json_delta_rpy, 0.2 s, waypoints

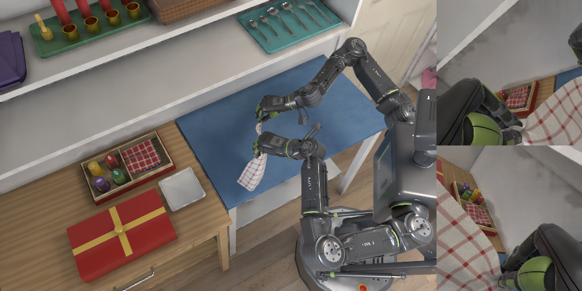R 552 -157 1068, 36 3 -93, 93 9 36, 0, tips 13 39 126, 21 52 126, 4 50 126, -12 47 122, -28 49 110. L 524 20 1139, 33 -12 -94, -89 30 -35, 0, tips 15 -37 126, 23 -49 125, 4 -48 126, -12 -47 122, -28 -49 109. Base. Camera 488 698 2206, 15 -52 -84, -97 -22 -4

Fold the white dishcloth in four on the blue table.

{"right": {"position": {"x": 10.6, "y": 1.2, "z": 5.9}, "rotation": {"roll": 0.4, "pitch": -0.9, "yaw": 5.5}, "thumb": {"thumb_x": 3.1, "thumb_y": 18.8, "thumb_z": -5.7}, "index": {"index_x": -0.9, "index_y": -11.0, "index_z": -4.0}, "middle": {"middle_x": 0.5, "middle_y": -5.7, "middle_z": -2.8}, "ring": {"ring_x": 0.0, "ring_y": -0.1, "ring_z": 0.0}, "little": {"little_x": 0.1, "little_y": 0.0, "little_z": 0.0}}, "left": {"position": {"x": -6.2, "y": 4.1, "z": -9.0}, "rotation": {"roll": 0.2, "pitch": -0.4, "yaw": 7.0}, "thumb": {"thumb_x": 1.5, "thumb_y": -17.1, "thumb_z": -5.5}, "index": {"index_x": -2.2, "index_y": 8.5, "index_z": -3.4}, "middle": {"middle_x": 0.3, "middle_y": 4.4, "middle_z": -2.2}, "ring": {"ring_x": 0.0, "ring_y": 0.1, "ring_z": 0.0}, "little": {"little_x": 0.6, "little_y": -0.7, "little_z": 0.8}}, "base": {"forward": 0.0, "left": -0.1, "turn_left": 0.0}}
